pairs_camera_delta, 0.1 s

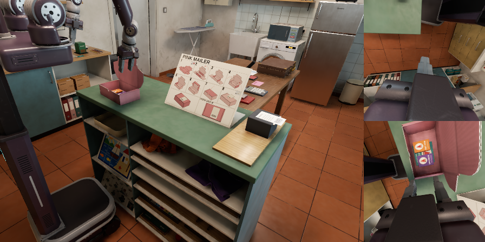R -300 -278 1161, -28 70 66, 69 -33 64, 45. L -636 -462 1263, -21 92 34, -67 12 -74, 0. Base. Camera 551, 4 -87 -50

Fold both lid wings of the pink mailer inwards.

R: position x=+34 y=+18 z=-27 rotation rx=-1.9 ry=+0.8 rz=-1.5 grip=-21 | L: position x=+7 y=+2 z=+4 rotation rx=+0.1 ry=+0.5 rz=-0.8 | base forward=+0 left=+0 turn_left=+0.0
